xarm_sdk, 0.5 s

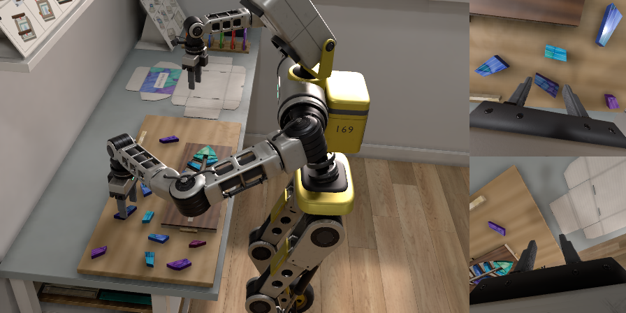R 389 -402 169, 0 0 -100, -29 -96 0, 45. L 519 142 57, -1 1 -100, 18 98 1, 61. Base. Camera 180 1257 1097, 3 -80 -60, -100 -6 3
right.set_servo_cartesian([389.4, -402.1, 169.4, -179.9, 0.0, -16.8])
right.set_gripper_position(350)
left.set_servo_cartesian([519.0, 141.7, 57.2, 179.7, -0.4, 169.7])
left.set_gripper_position(469)
base.move(0.0, 0.0, 0.0)

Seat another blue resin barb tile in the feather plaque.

right.set_servo_cartesian([389.4, -401.9, 169.4, -179.9, 0.0, -16.8])
left.set_servo_cartesian([519.5, 140.8, 47.3, 179.7, -0.3, 169.6])
base.move(-0.1, 0.0, 0.0)
